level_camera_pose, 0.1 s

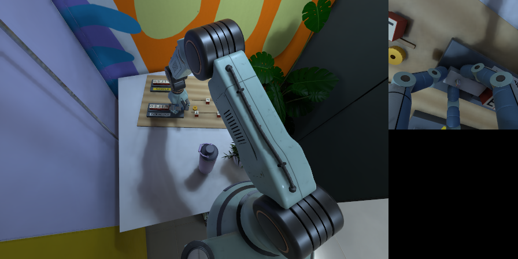R -82 757 512, -3 100 0, -100 -3 3, 22, tips 0 -17 145, 18 10 146, -17 10 146. Base. Head -12 63. Camera 1545, 0 89 45, 100 0 0
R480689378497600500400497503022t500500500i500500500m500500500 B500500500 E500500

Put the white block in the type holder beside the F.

R480689378497600500400496503028t500496500i503502500m497502500
